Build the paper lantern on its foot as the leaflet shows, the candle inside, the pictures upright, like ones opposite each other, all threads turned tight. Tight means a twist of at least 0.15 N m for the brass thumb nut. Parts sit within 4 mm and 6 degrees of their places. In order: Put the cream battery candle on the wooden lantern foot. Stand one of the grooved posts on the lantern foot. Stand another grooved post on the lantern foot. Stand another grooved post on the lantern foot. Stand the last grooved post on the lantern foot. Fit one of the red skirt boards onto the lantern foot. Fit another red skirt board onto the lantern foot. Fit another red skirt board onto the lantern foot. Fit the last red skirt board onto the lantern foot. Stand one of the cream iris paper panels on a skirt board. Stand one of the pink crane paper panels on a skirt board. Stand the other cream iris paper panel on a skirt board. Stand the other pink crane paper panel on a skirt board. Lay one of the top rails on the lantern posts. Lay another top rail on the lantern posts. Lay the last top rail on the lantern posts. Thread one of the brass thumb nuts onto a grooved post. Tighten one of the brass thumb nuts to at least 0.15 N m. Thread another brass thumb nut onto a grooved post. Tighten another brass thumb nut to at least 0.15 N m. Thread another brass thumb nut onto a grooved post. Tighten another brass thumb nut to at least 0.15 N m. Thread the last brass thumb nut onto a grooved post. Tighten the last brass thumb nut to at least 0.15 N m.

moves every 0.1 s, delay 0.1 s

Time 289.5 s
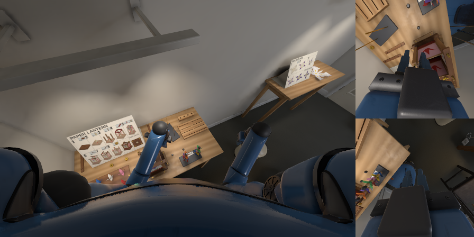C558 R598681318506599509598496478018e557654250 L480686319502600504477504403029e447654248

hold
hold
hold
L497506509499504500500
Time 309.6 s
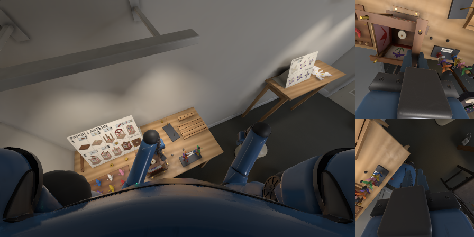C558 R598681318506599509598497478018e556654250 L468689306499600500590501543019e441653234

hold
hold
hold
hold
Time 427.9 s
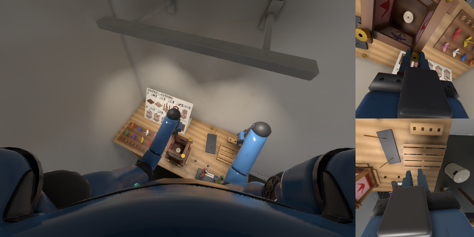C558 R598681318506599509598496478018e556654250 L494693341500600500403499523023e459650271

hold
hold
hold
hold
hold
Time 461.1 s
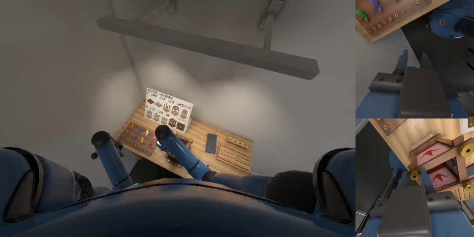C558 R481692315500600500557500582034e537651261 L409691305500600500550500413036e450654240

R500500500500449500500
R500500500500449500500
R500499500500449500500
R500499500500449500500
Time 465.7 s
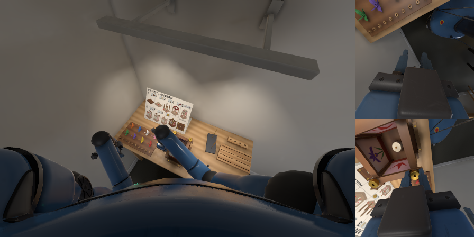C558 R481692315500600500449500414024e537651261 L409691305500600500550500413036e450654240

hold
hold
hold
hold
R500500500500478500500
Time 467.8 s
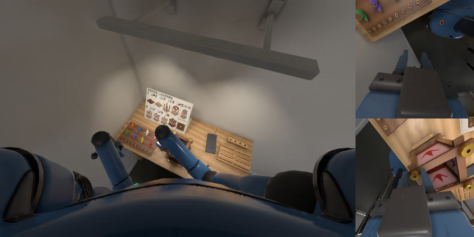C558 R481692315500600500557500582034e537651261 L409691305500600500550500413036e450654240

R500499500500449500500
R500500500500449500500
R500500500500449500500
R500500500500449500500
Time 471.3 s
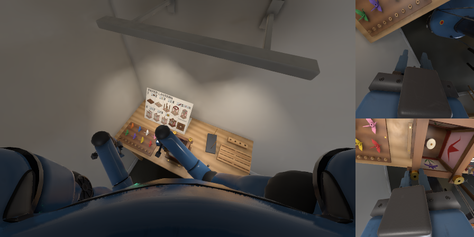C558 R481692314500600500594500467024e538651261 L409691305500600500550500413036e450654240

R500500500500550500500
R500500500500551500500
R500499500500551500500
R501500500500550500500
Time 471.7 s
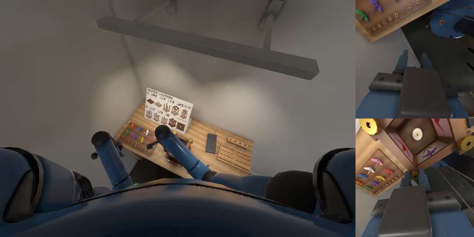C558 R481693315500600500545500411024e537651261 L409691305500600500550500413036e450654240

R501500500501547500500
R500500500500530500500
R500500500500511500500
hold
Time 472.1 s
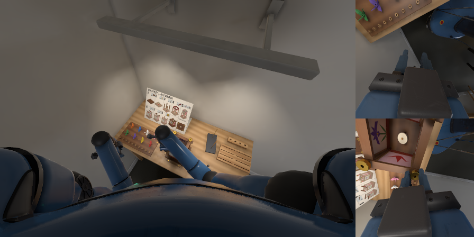C558 R481693315500600500493500400024e538651261 L409691305500600500550500413036e450654240

hold
R501500500500499500500
R501500500500497500513
R500500500500497499500
hold
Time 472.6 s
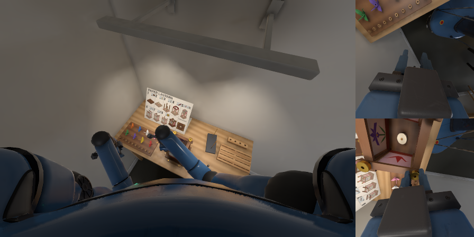C558 R481693315500600500495500400024e538651261 L409691305500600500550500413036e450654240

R500500500500499500500
hold
hold
R500499500
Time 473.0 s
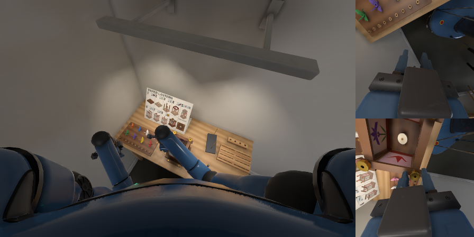C558 R481693315501600500496500400037e537651261 L409691305500600500550500413036e450654240

hold
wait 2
R500490500
R502480501
R509474506503500503500
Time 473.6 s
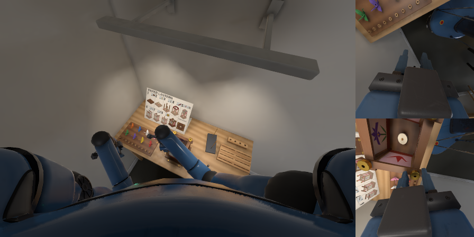C558 R481689315500600500496500400037e537651262 L409691305500600500550500413036e450654240

R519474513505500505500
R530484521504500503500
R538495526
R542500528501500499500
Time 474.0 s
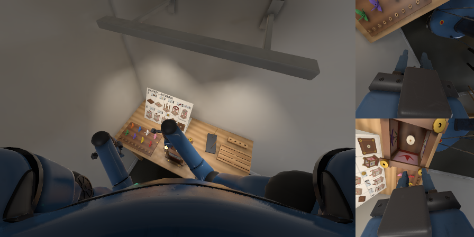C558 R491681322495600506496505400037e542652262 L409691306500600500550500413036e450654240

R541500529
R541499530501500498500
R541499529
R541500529500500498500
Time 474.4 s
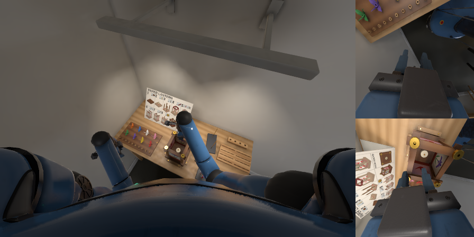C558 R509681335497600506496506400037e545652265 L409691305500600500550500413036e450654240

R541500529
R541499529499501498500
R540499529498500498500
R538499528498500498500
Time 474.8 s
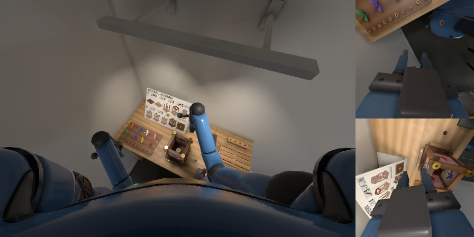C558 R527681348499600505495505400037e547650274 L409691305500600500550500413036e450654240

R535499524498500499500
R526499518498500499500
R517499512
R508500506
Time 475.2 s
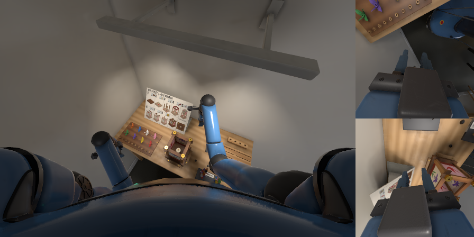C558 R541680357500600501496501400037e550647281 L409691305500600500550500413036e450654239

hold
R500499500
hold
hold
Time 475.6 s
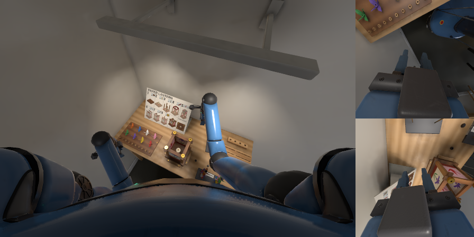C558 R542680358500600501496501400037e550647282 L409691305500600500550500413036e450654240

hold
hold
R500500499
hold
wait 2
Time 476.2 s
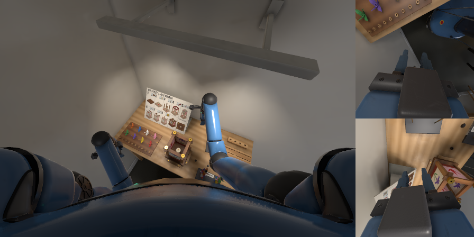C558 R542680358500600501496502400037e550647281 L409691305500600500550500413036e450654240

hold
hold
hold
hold
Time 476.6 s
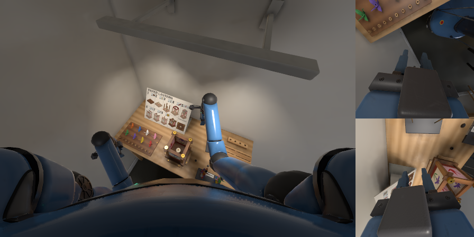C558 R542680358500600501496501400037e550647281 L409691305500600500550500413036e450654240

hold
hold
hold
hold
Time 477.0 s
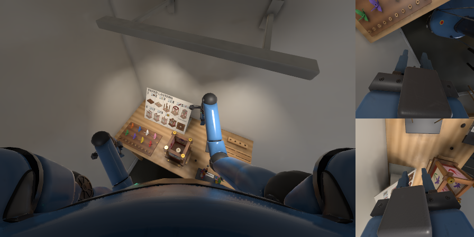C558 R542680358500600501496501400037e550647281 L409691305500600500550500413036e450654240

done
